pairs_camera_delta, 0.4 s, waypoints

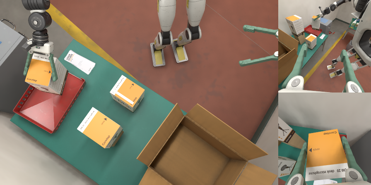R -448 -78 1156, -17 88 45, -98 -20 3, 120. L 389 -173 937, -86 -7 50, 18 -97 18, 124. Camera 1447, 1 -21 -98

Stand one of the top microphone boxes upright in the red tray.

R: position x=-41 y=+14 z=+79 rotation rx=+0.3 ry=+1.6 rz=+6.3 grip=-5 | L: position x=+1 y=+0 z=+0 rotation rx=+0.0 ry=+0.0 rz=+0.0
